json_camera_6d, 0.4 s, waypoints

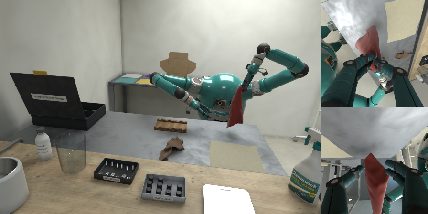R 315 49 1343, 82 57 8, 16 -35 92, 49, tips 0 -34 146, 12 33 147, -12 33 147. L 502 -121 1246, -38 89 26, -45 7 -89, 0, tips 0 6 146, 12 -5 147, -12 -6 148. Base. Camera 621, 3 -93 -36
{"right": {"position": [0.315, 0.049, 1.343], "rotation": [-0.556, 0.743, 0.373, 0.156, -0.347, 0.925], "gripper": 0.049, "thumb": [0.000, -0.034, 0.146], "index": [0.012, 0.033, 0.147], "middle": [-0.012, 0.033, 0.147]}, "left": {"position": [0.502, -0.121, 1.246], "rotation": [0.809, 0.454, -0.374, -0.449, 0.066, -0.891], "gripper": 0.000, "thumb": [0.000, 0.006, 0.146], "index": [0.012, -0.005, 0.147], "middle": [-0.012, -0.006, 0.148]}, "base": [0.000, 0.000, 0.000]}

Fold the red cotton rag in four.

{"right": {"position": [0.315, 0.044, 1.342], "rotation": [-0.520, 0.766, 0.376, 0.157, -0.347, 0.924], "gripper": 0.050, "thumb": [0.000, -0.034, 0.146], "index": [0.012, 0.033, 0.147], "middle": [-0.012, 0.033, 0.147]}, "left": {"position": [0.503, -0.125, 1.244], "rotation": [0.675, 0.425, -0.603, -0.653, -0.037, -0.756], "gripper": 0.000, "thumb": [0.000, -0.002, 0.143], "index": [0.012, 0.001, 0.145], "middle": [-0.012, 0.002, 0.144]}, "base": [0.000, 0.000, 0.000]}
